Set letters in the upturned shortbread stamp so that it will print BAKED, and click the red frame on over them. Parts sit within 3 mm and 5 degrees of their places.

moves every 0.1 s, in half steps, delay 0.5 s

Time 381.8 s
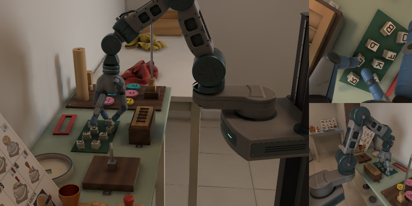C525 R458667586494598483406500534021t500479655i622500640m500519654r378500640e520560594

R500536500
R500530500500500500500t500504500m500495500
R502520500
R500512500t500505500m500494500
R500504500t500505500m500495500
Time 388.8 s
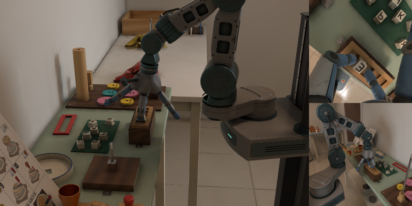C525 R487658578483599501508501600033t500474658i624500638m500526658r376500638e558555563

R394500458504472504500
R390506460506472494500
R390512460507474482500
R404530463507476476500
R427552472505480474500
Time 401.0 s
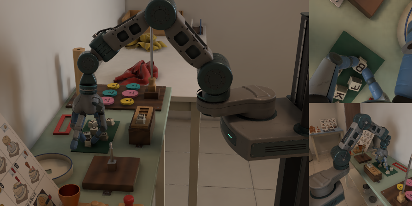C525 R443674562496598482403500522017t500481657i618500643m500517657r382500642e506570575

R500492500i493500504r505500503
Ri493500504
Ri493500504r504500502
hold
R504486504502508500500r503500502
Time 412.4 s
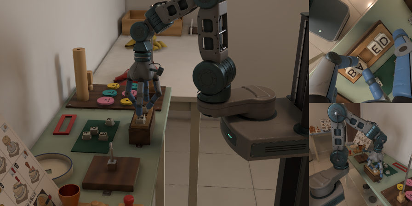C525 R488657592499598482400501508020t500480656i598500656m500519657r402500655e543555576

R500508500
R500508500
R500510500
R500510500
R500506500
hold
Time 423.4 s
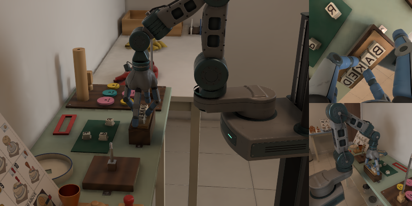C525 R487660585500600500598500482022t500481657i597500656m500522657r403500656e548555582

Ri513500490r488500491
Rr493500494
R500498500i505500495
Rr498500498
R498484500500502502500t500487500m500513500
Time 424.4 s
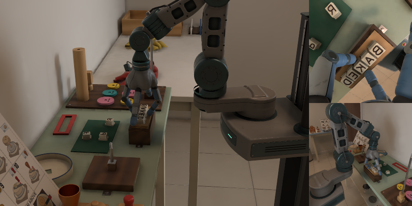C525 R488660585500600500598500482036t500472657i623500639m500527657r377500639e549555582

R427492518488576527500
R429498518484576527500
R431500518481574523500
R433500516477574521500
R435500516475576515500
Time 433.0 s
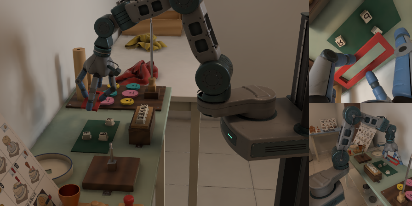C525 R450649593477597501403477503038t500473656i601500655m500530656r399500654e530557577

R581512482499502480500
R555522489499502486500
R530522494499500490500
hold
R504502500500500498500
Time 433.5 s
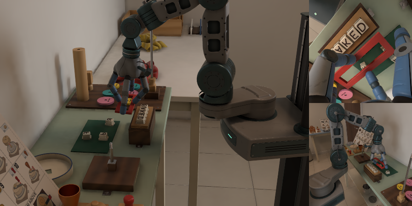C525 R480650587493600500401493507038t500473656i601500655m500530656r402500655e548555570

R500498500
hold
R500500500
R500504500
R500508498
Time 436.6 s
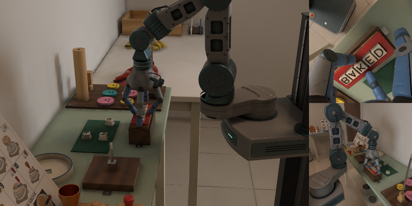C525 R488659585499600501400499507038t500473655i601500655m500530656r402500655e547554569

R500510502
R500504502
R500498502
R500496502
R500494500
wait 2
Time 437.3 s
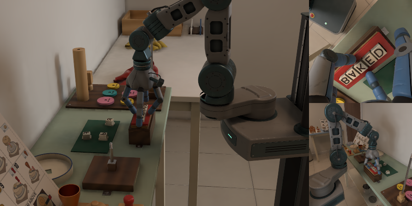C525 R488659585499600501400499507038t500473655i601500655m500530656r402500655e547555569

hold
Rt500515493m500475488
R500500500t500507496i506500496m500484493r493500497
R500502500t500492500i513500492m500503499r482500490
Rt500481502i520500486m500516502r480500487
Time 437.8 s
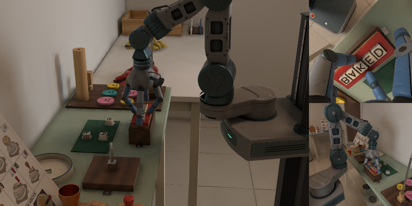C525 R488658585499600501400499507038t500473656i601500655m500530656r402500655e548555569

Rt500479502i517500487m500520502r484500489
R500494500t500487501i511500491m500515502r488500490
R496474500500500502500t500496500i506500495
R494448500500500508500
R488422501499500520500
R482406501498500530500
R482406501498500532500
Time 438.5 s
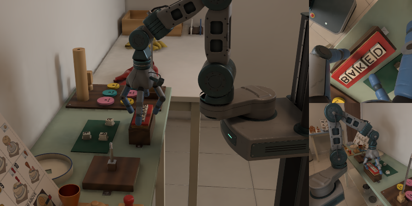C525 R488658585499600501400499507074t500453657i621500640m500546657r380500641e548555569

R482416499498500530500
R484434501499500524500
R488452501497500514500
R494474500498500506500
hold
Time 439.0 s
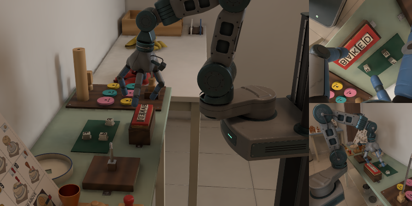C525 R484638585480598500402480507076t500452657i624500638m500547657r376500638e564556564

R500500500
hold
hold
hold
hold
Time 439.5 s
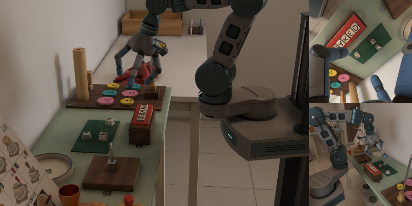C525 R482627585468595499405468508076t500452657i624500638m500547657r376500638e570558562

hold
hold
hold
hold
hold
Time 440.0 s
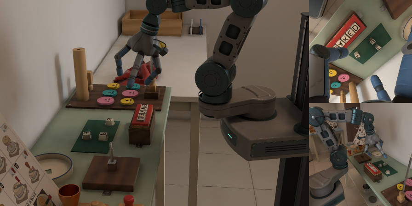C525 R482627585468595499405468508076t500452657i624500638m500547657r376500638e570558562

hold
hold
hold
hold
hold
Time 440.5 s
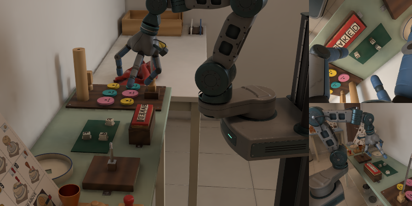C525 R482627585468595499405468508076t500452657i624500638m500547657r376500638e570558562

done
